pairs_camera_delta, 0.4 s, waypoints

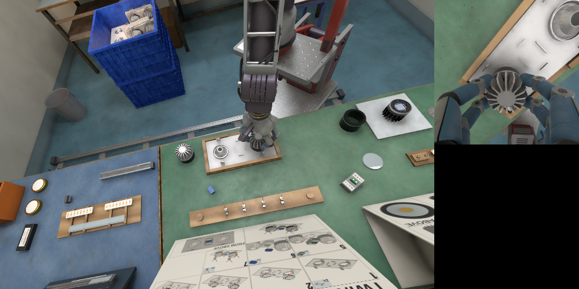R 139 -19 678, 17 46 87, -79 -47 40, 38, tips 19 -27 146, 18 27 146, -18 27 146, -18 -27 146. Base. Camera 655, -17 -46 -87

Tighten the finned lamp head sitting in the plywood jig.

position x=+0 y=+0 z=+0 rotation rx=+1.9 ry=+5.2 rz=+9.7 grip=-15 thumb thumb_x=+0 thumb_y=+20 thumb_z=-7 index index_x=+0 index_y=-28 index_z=-10 middle middle_x=+0 middle_y=-27 middle_z=-10 ring ring_x=+0 ring_y=+28 ring_z=-10 | base forward=+0 left=+0 turn_left=+0.0
